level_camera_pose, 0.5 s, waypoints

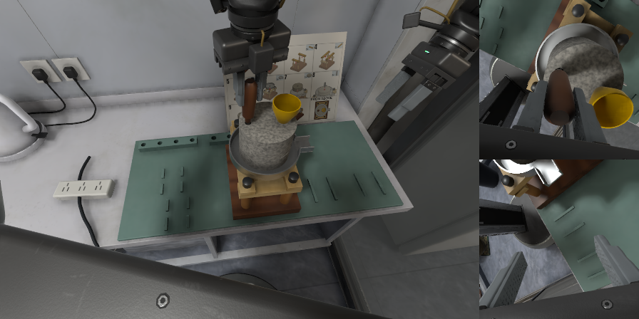R 324 322 368, -43 88 -20, 20 31 93, 79. L 19 276 343, 0 100 0, 92 0 39, 28. Base. Head 12 55. Camera 1382, 0 82 57, 100 0 0
R581580342457588480520531593079 L505569336500600500592500539028 B500500500 E500500

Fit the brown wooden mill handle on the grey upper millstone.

R581580342457588480521531593079 L505572336500600500592500539000
